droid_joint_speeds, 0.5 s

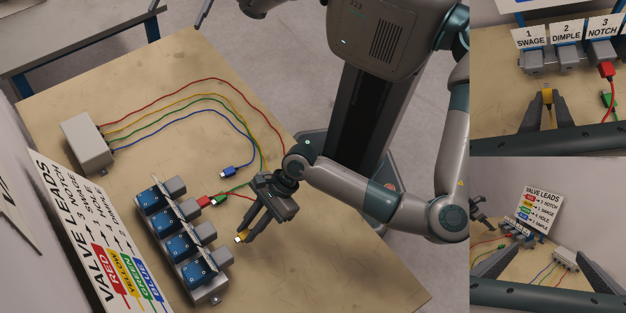R joints -24 31 82 144 -82 80 -16, 337 -490 1125, 93 23 -28, 26 -96 8, 128. L joints 67 22 -81 108 -141 80 64, 664 -7 894, 54 -19 -82, -34 -94 0, 23. Torso joints 718. Camera 1082 282 2044, -43 -33 -84, -59 80 -1

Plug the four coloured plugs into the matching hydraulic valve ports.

[0.00, 0.00, 0.00, 0.00, 0.00, 0.00, 0.00, 0.00, 0.01, 0.03, 0.02, -0.02, 0.03, -0.05, -0.07, 1.00, 0.000]
